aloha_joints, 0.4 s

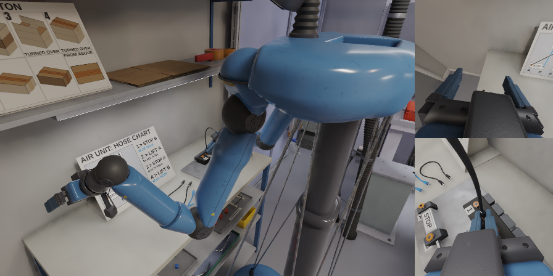R joints 27 19 71 50 -93 -92, 568 -276 69, 31 70 -64, 92 -40 1, 11. L joints 56 14 131 29 -98 -40, 432 555 334, 75 25 -61, 12 -96 -25, 94. Torso joints 762. Base. Camera -212 749 810, 54 -71 -45, -79 -61 0
[0.984, 0.248, 2.280, 0.506, -1.714, -0.692, 1.00, 0.479, 0.337, 1.240, 0.877, -1.621, -1.611, 0.12, 0.762, 0.000, 0.000, 0.000]

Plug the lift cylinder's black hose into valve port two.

[0.986, 0.250, 2.282, 0.508, -1.717, -0.691, 1.00, 0.473, 0.331, 1.273, 0.860, -1.638, -1.582, 0.00, 0.762, 0.000, 0.000, 0.000]
